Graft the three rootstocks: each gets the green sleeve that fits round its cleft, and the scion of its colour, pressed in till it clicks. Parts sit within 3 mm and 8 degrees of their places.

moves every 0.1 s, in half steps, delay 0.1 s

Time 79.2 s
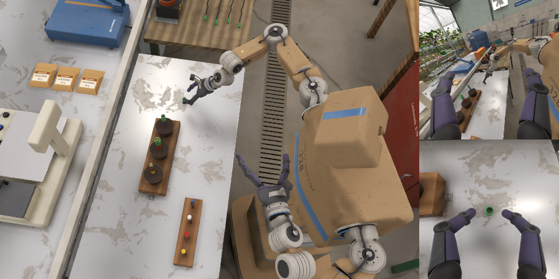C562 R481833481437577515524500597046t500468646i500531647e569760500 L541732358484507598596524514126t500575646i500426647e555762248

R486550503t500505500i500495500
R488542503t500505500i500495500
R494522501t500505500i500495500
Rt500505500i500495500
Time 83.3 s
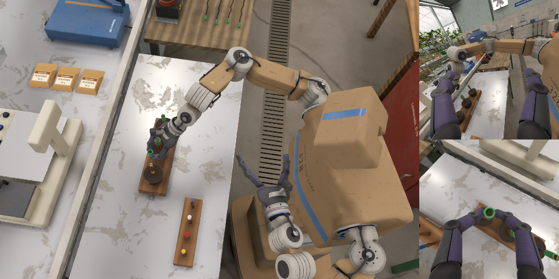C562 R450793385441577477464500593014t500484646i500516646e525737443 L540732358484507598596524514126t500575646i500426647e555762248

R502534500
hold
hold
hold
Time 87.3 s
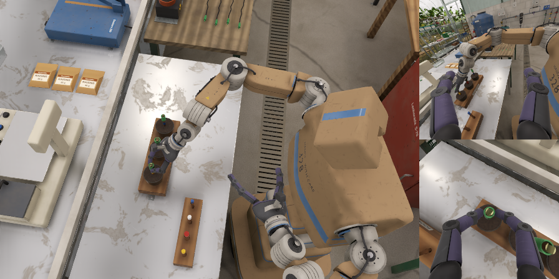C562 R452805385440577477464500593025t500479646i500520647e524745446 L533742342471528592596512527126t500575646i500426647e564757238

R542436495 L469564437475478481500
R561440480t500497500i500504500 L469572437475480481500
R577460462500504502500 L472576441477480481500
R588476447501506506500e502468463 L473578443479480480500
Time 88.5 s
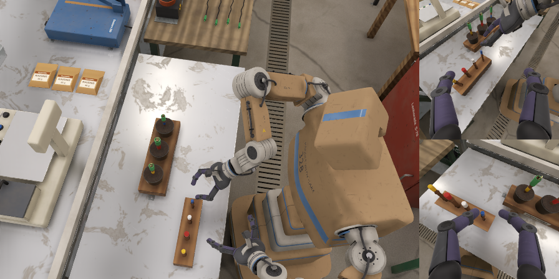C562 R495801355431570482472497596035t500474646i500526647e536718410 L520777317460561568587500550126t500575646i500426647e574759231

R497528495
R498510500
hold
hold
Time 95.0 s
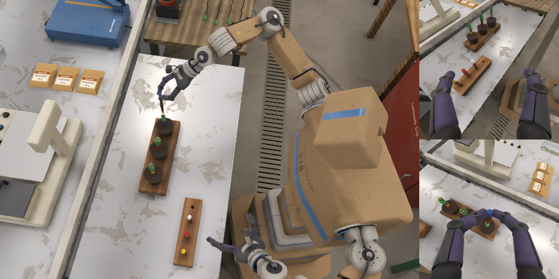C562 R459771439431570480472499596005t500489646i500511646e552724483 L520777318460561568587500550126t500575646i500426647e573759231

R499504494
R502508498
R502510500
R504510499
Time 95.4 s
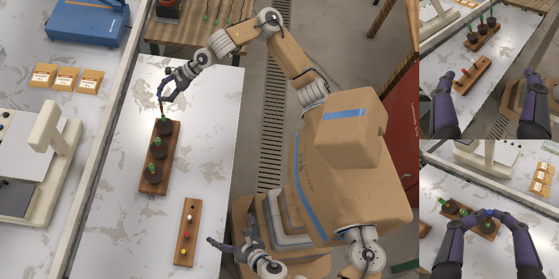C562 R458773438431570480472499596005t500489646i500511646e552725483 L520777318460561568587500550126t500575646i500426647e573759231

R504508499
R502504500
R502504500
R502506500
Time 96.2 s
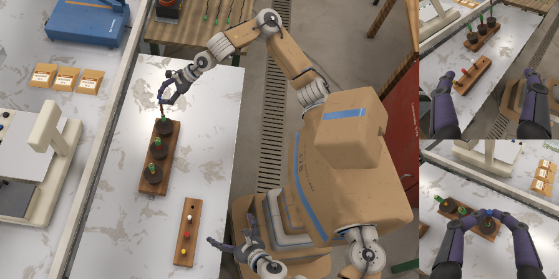C562 R458777439431570480472499596005t500489646i500511646e551727484 L520777318460561568587500550126t500575646i500426647e573759231

R504502499
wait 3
Rt500506497i500490496
Rt500501500i500499500
R502498500t500498500i500502500
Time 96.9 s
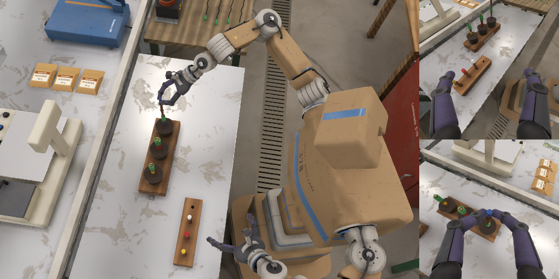C562 R458778439431570480472499596007t500488646i500512647e551728484 L520777318460561568587500550126t500575646i500426647e573759231

Rt500496500i500504500
Rt500496500i500504500
Rt500497500i500503500
hold
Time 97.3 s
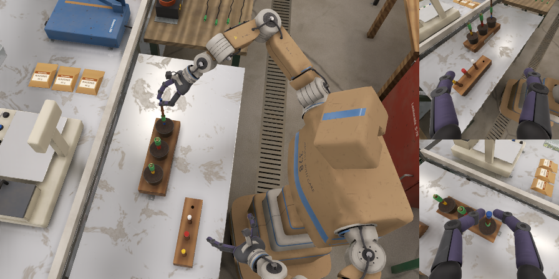C562 R458778439431570480472499596015t500484646i500516647e551728484 L520777318460561568587500550126t500575646i500426647e573759231

Rt500499500
hold
hold
R504490499
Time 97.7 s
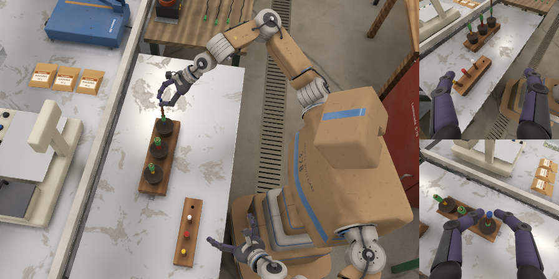C562 R458778439431570480472499596016t500483646i500516647e551728484 L520777318460561568587500550126t500575646i500426647e573759231

R504478499
R502470500
R502468500
R504476499
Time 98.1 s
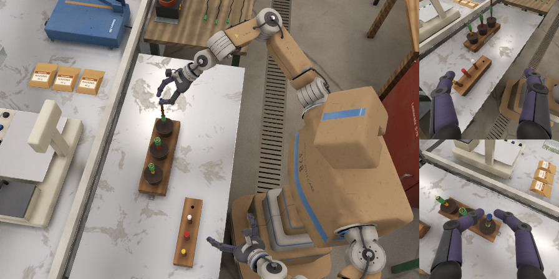C562 R458774439431570480471499596016t500483646i500516647e552726484 L520777318460561568587500550126t500575646i500426647e573759231

R504486499
R502494500
hold
hold
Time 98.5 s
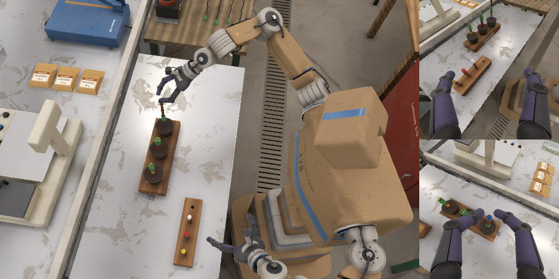C562 R458772438431570480472499596016t500483646i500516647e552725483 L520777318460561568587500550126t500575646i500426647e573759231

hold
hold
R504496501t500505500i500494500
R507496503
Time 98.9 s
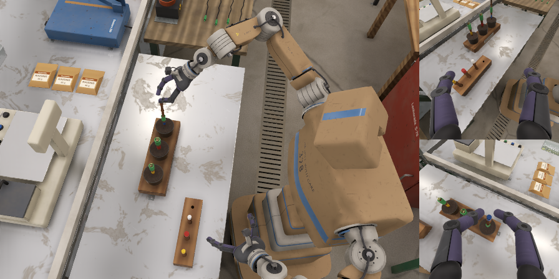C562 R459772439431570480472499596012t500485646i500514647e552725483 L520777318460561568587500550126t500575646i500426647e573759231

R507498505t500505500
R505498503t500505500i500494500
Rt500505500i500494500
R502498500t500505500i500494500
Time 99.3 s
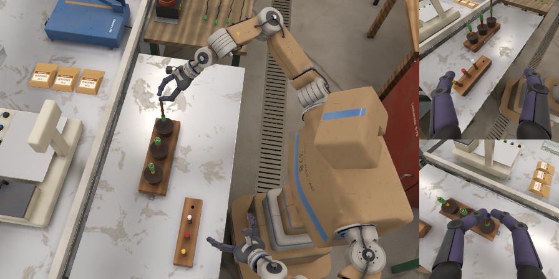C562 R459772439431570480472499596001t500491646i500508647e552725484 L520777318460561568587500550126t500575646i500426647e573759231

R504504499t500501500i500498499
R504510499t500505498i500492497
R502512500t500510495i500484492
R502512500t500512494i500483491
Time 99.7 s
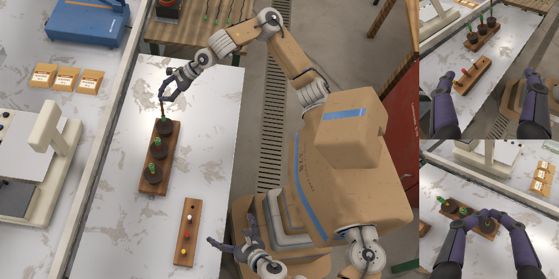C562 R459774439431570480472499596000t500493646i500505646e552726484 L520777318460561568587500550126t500575646i500426647e573759231

R502512500t500508497i500488495
R504516499t500512494i500482490
R502518502t500515493i500478488
R503522503
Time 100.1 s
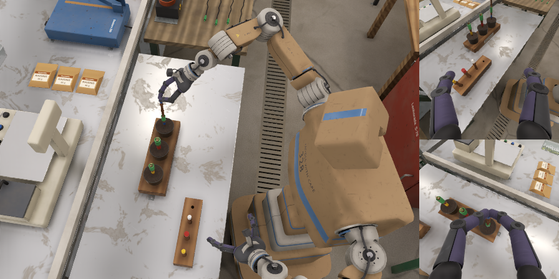C562 R459775438430568480471499596000t500494645i500505646e552727485 L520777318460561568587500550126t500575646i500426647e573759231

R503524503
R503524503
R503524503
R503526503
hold
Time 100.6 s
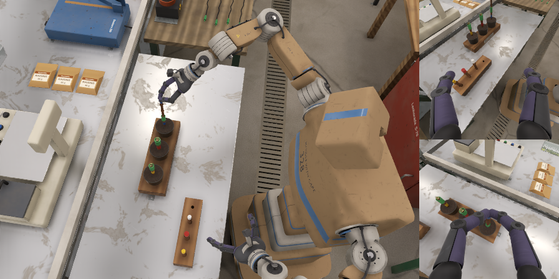C562 R459775439429568480472499596000t500494645i500505646e552728485 L520777318460561568587500550126t500575646i500426647e573759232

R503526503
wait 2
R504496501t500511494i500481490 L499496478500490500500
R506472492t500499498i500496496 L497496451500480500500
R514464456500496498500t500483501i500515500 L498496439500480500500
R528468416500492500500t500477501i500524501 L501498440500484500500
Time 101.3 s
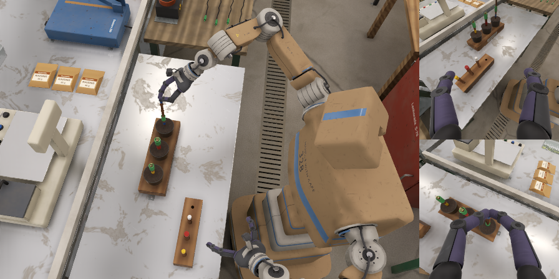C562 R460772436431570479471500596000t500490645i500506645e551725483 L519777310454561564581500558126t500575646i500426647e580759228

R535490393502484498500 L501498461
R535510392503478497500 L500498484
R533524392502476498500e470486458
R534528396502480498500
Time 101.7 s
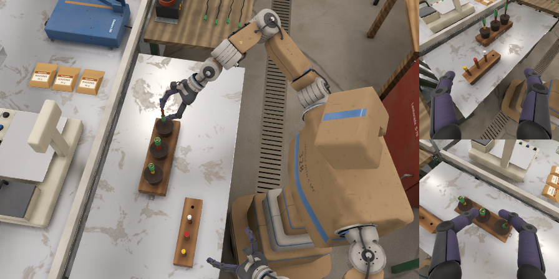C562 R466773413435571472458498591041t500471646i500528647e546721475 L518777305452561563579500561126t500575646i500426647e583759226

R537528393502480498500
R537526393502482498500 L504498501
R535528393500482498500
R535528393500484498500
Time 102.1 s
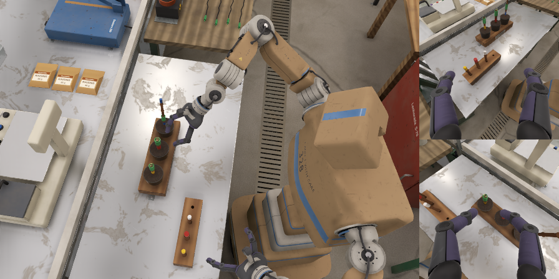C562 R472778394440572466449498586041t500470646i500529647e539719464 L519777305452561562579500561126t500575646i500426647e583758226

R535528393500488498500
R533526394e469496411
R535528392e473496400
R537528393500498500500e478502396
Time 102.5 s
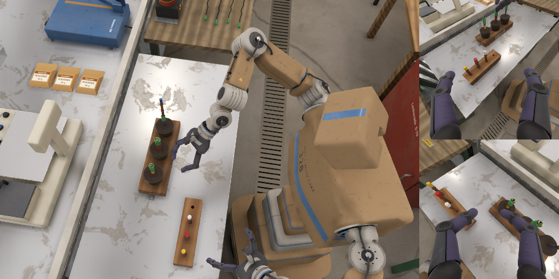C562 R479785371443573462443498582042t500470646i500529647e533718446 L518777305452561562579500561126t500575646i500426647e583758226

R537528393e484508395
R536530395500496500500e490514395
R532530396
R532536396498496500500
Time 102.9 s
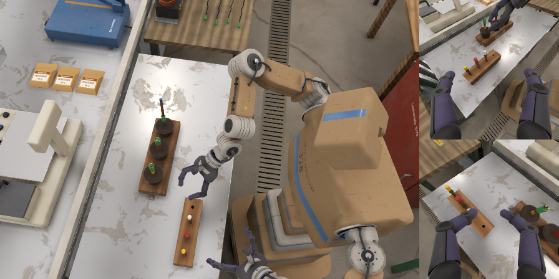C562 R487792346444574461441498581042t500470646i500529647e531721423 L519777305452561562579500561126t500575646i500426647e583758226

R527542404
R521550411
R506554437
R496550466
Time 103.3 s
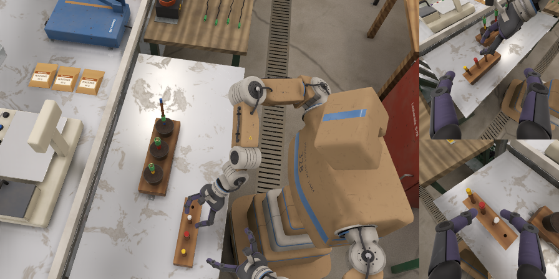C562 R490802327445573461441498580042t500470646i500529647e532729405 L519777304452561562579500561126t500575646i500426647e583758226

R495530489
hold
hold
R501496504500500500500
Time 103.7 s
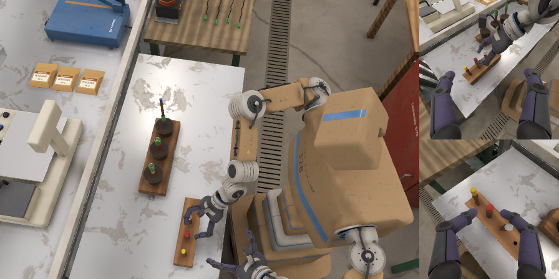C562 R489807326445573460440499580042t500470646i500529647e532732403 L518777305452561562579500561126t500575646i500426647e583758226

hold
hold
hold
hold
R503496505
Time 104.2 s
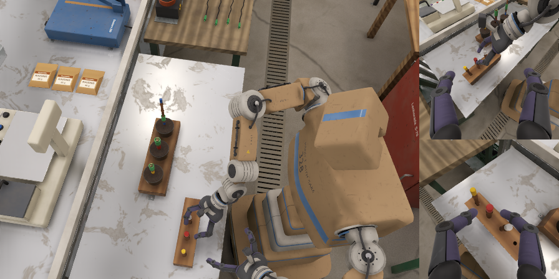C562 R489807326445573460440498580042t500470646i500529647e532732403 L519777305452561563579500561126t500575646i500426647e583758226

hold
R501498506
R501498504
hold
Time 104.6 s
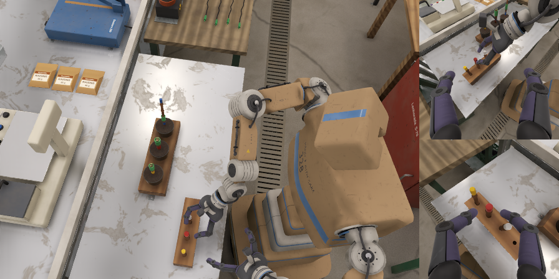C562 R489807326445573460440498580042t500470646i500529647e532732404 L519777305452561563579500561126t500575646i500426647e583758226

hold
R493510495499500504500t500505500i500494500
R482524492497500507500
R481532490497500507500t500505500
R486530493t500505500i500494500
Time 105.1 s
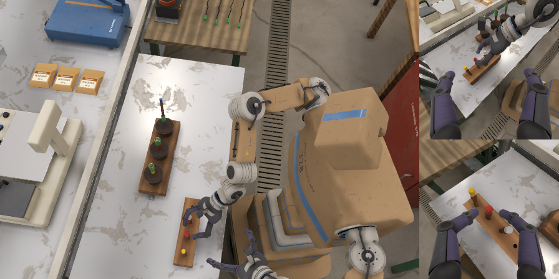C562 R486811324442571460441497580032t500475646i500524647e531736402 L519777305452561562579500561126t500575646i500426647e583758226

R495518497t500505500i500494500
Rt500505500i500494500
Rt500505500i500494500
Rt500505500i500494500
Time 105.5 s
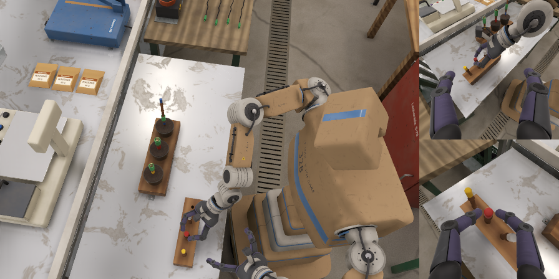C562 R485814324442571459440497580019t500481646i500517647e531738401 L519777305452561563579500561126t500575646i500426647e583758226

Rt500505500i500494500
Rt500505500i500494500
Rt500503499i500494498
Rt500508496i500487494
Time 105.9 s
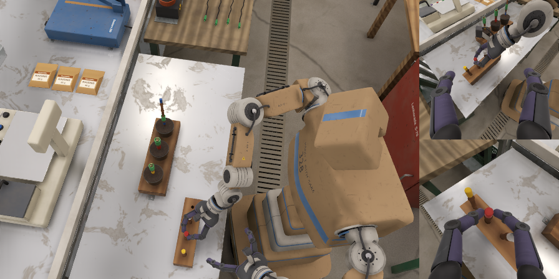C562 R485813324442571459441497580013t500484647i500515648e531738401 L519777305452561563579500561126t500575646i500426647e583758226

R500494502t500512494i500480490
R500470502t500513494
R503442503t500514494i500481491
R503426503
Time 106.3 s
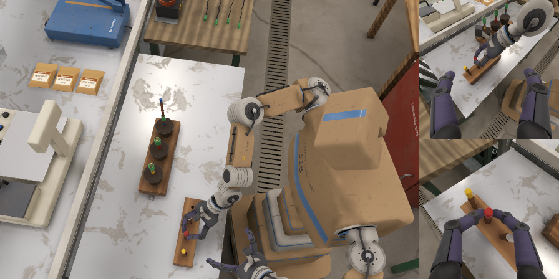C562 R485808324442571459440497580011t500485646i500513647e532735402 L518777305452561563579500561126t500575646i500426647e583758226

R503422503
R503408503
R499396506
R496390517
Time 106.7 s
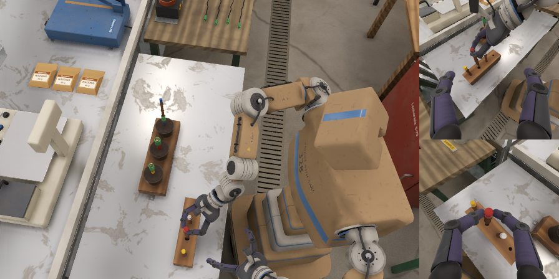C562 R485790324442570459440497580011t500485646i500513647e535724404 L519777305452561563579500561126t500575646i500426647e583758226

R491392533
R486402555498500500500
R478416573
R471436589
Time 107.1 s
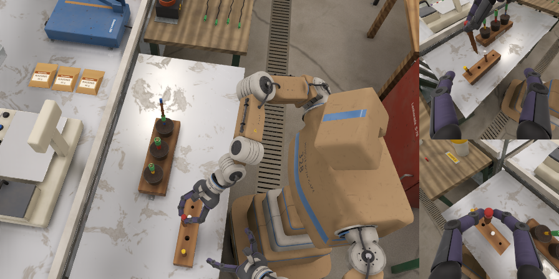C562 R482771334442570459440498580011t500485646i500513647e537714415 L519777305452561563579500561126t500575646i500426647e583758226

R467454600
R467472606
R465482608
R464488611
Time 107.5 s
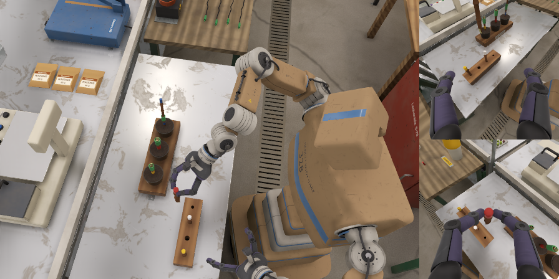C562 R475764352442570459440498580011t500485646i500513647e536712434 L519777305452561563579500561126t500575646i500426647e583758226

R464490611
R464488611
R465488608498500500500e513510575
R465488608
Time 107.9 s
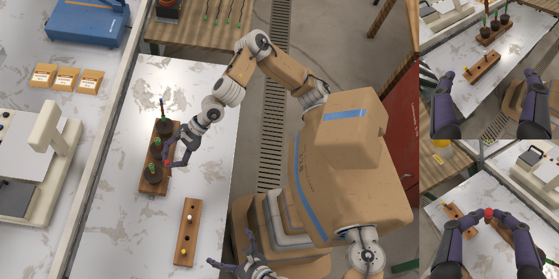C562 R466762377442570458440498580011t500485646i500513647e538714452 L519777305452561563579500561126t500575646i500426647e584758226

R465490608
R464494611
R465498608
R466512604
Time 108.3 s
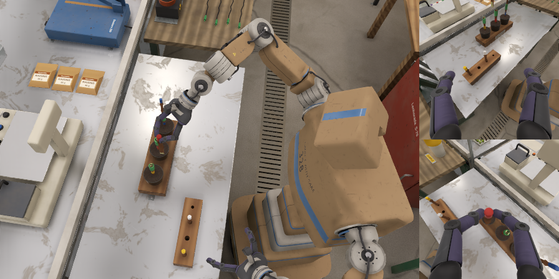C562 R460761397442569458440499580011t500485646i500513647e541718465 L519777305452561563579500561126t500575646i500426647e584758226

R471526591
R482540557
R494546526
R501530504
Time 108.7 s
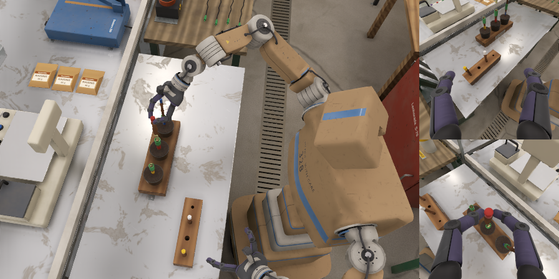C562 R454769412442570458440499580011t500485646i500513647e542723472 L518777305452561562579500561126t500575646i500426647e584758226

hold
R504498499
hold
hold
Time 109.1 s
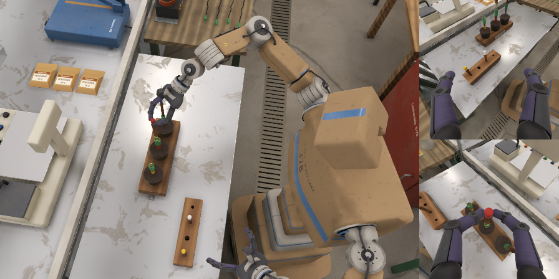C562 R454771412442570458440498580011t500485646i500513647e542724472 L519777305452561562579500561126t500575646i500426647e584758226

hold
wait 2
R502498498
hold
hold
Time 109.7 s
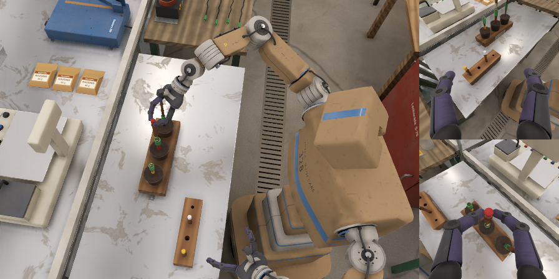C562 R454771412442570458440499580011t500485646i500513647e542724472 L519777305452561562579500561126t500575646i500426647e584758226

hold
R505498503
R505500505
R505504505
R505508503
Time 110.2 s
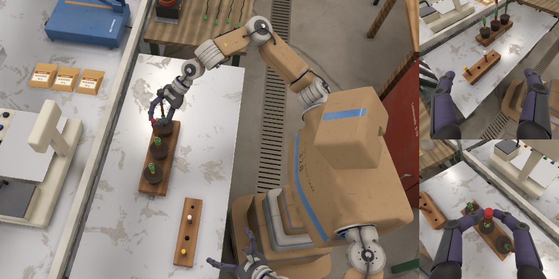C562 R455772412442570458440498580011t500485646i500513647e542725473 L519777305452561562579500561126t500575646i500426647e584758226

R502510502
R502510500
R502508500
R504506499
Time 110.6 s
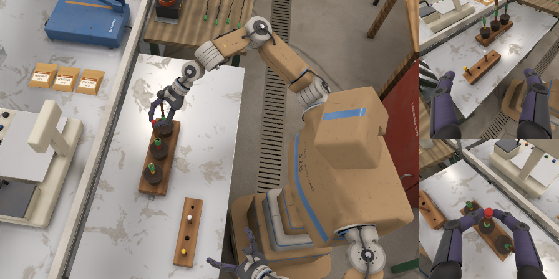C562 R454774412442570458440499580011t500485646i500513647e542726473 L518777305452561562579500561126t500575646i500426647e584758226

R504504501
R502506502
R502508502
R502510500
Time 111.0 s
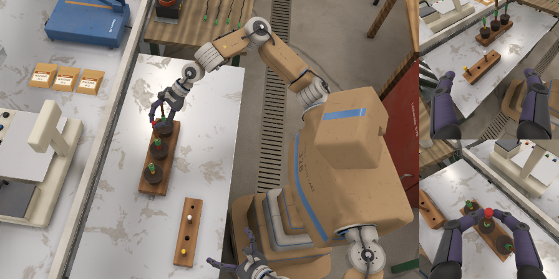C562 R455776412442570458440498580011t500485646i500513647e541727473 L519777305452561562579500561126t500575646i500426647e584758226

R502508500
R502506502
R504502501
hold
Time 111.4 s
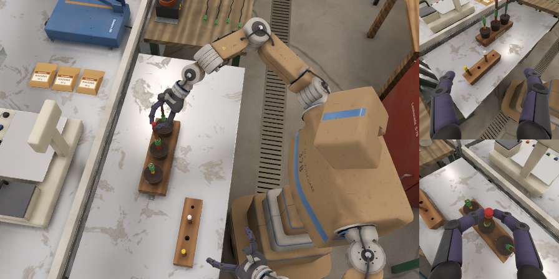C562 R455778412442570458440498580011t500485646i500513647e541728474 L518777305452561562579500561126t500575646i500426647e584758226

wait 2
Rt500507498i500490496
R502498502t500499500i500499500
Rt500498500i500502500
Rt500496500i500504500
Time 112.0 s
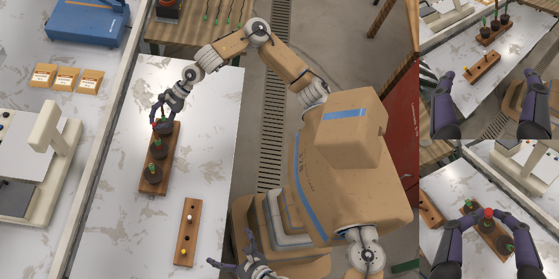C562 R455778412442570458440499580014t500483646i500514647e541728474 L519777305452561562579500561126t500575646i500426647e584758226

Rt500496500i500504500
hold
Rt500499500i500504500
hold
R502498500
hold
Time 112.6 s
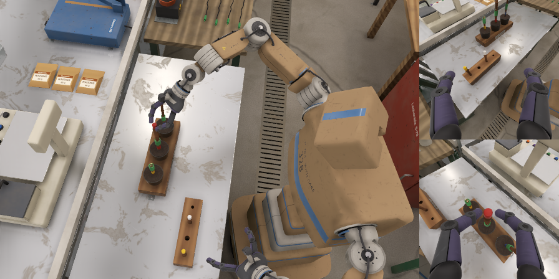C562 R455778412442570458440499580024t500479646i500520647e541728474 L519777305452561562579500561126t500575646i500426647e584758226

R502492500
R502480502
R504470501
R504468499
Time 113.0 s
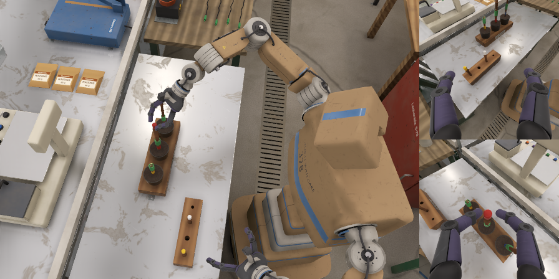C562 R455774412442570458440499580024t500479646i500520647e542726473 L519777305452561562579500561126t500575646i500426647e584758226

R504474499
hold
hold
R502498502
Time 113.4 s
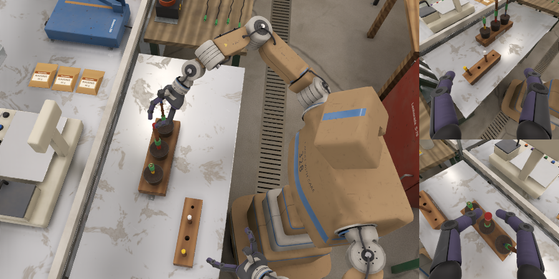C562 R455772412442570458440499580024t500479646i500520647e542725473 L518777305452561562579500561126t500575646i500426647e584758226

hold
Rt500505500i500494500
hold
Rt500505500i500494500
Rt500505500i500494500
Rt500505500i500494500
